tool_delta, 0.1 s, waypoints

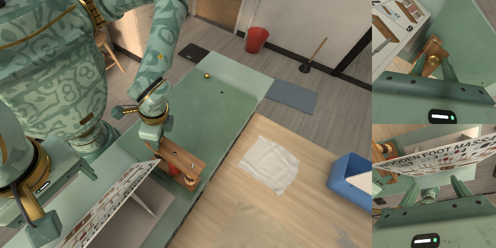R -191 361 80, 0 100 0, -58 0 -82, 80. L -62 501 273, 0 100 0, 19 0 98, 40. Base. Camera 1552, 4 84 55, 100 -4 0

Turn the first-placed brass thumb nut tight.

R500499500500500500500 L500500499500500501460 B500500500
